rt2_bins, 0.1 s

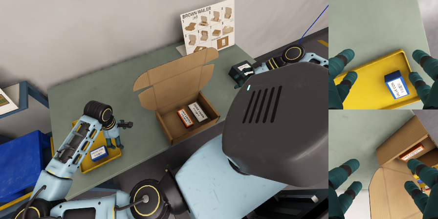R 325 -341 991, 29 54 -79, -70 69 21, 64, tips 19 -40 131, 19 40 131, -19 40 131, -19 -41 131. L 376 284 918, -5 0 -100, -90 42 4, 78, tips 18 47 131, 19 -47 131, -19 -48 131, -19 47 131. Base. Camera 67 186 1561, 46 -21 -87, -46 -89 -3

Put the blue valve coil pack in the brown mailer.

0 128 128 128 128 128 128 108 128 128 128 128 128 128 128 128 128 128 128 128 130 149 123 129 129 148 75 128 128 128 128 128 128 128 128 128 128 128 128 128 128 128
